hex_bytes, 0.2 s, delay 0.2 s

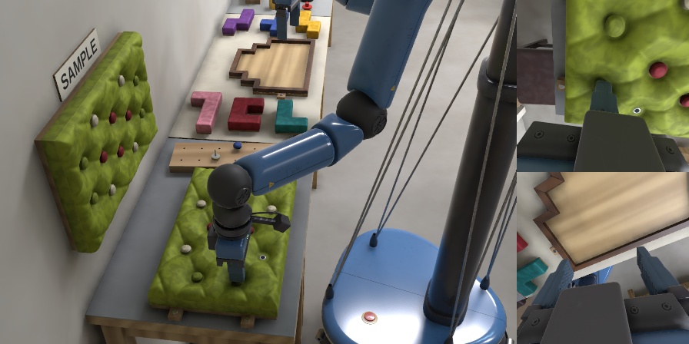R 67 729 1592, 0 100 0, 39 0 92, 94. L -68 828 715, 0 100 0, 14 0 99, 0. Base. Camera 886, -2 63 78, 100 3 0

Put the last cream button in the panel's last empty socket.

80F64485881B84A748A2A8008087398008008009DF804805801
